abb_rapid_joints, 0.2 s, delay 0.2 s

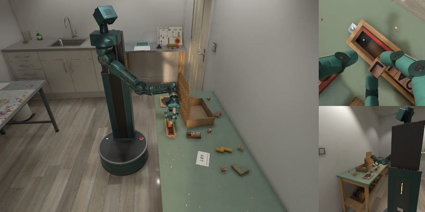R joints -73 44 63 -63 -80 -125, 405 487 94, 48 -11 -87, -87 -18 -46, 33, tips 0 -30 152, 19 11 156, -20 11 156. Torso joints 605. Base. Camera 1483 403 929, -83 0 -55, 0 100 -1
MoveAbsJ [-73.0,44.1,63.2,-63.1,-80.0,-124.9], vmax, fine, tool0;
g_MoveTo 32.9;
Set_thumb [0.0,-30.0,152.0];
Set_index [18.8,10.9,155.7];
Set_middle [-19.5,11.3,156.0];
Set_torso [604.6];
Set_base [0.0,0.0,0.0];

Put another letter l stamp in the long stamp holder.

MoveAbsJ [-72.3,45.2,58.8,-64.5,-80.0,-121.4], vmax, fine, tool0;
g_MoveTo 17.9;
Set_thumb [0.0,-30.1,152.1];
Set_index [11.5,7.2,153.0];
Set_middle [-12.9,7.5,153.0];
